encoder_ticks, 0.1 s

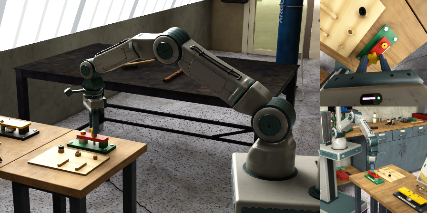R joints 18 55 -12 63 11 64 122, 664 -267 76, 0 0 -100, 46 -89 0, 34. Torso joints 539. Camera 248 1517 734, 9 -95 -30, -99 -10 1
2250,2669,1908,2759,2176,2776,3440,34,539

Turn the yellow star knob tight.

2251,2668,1909,2758,2174,2777,3435,51,539
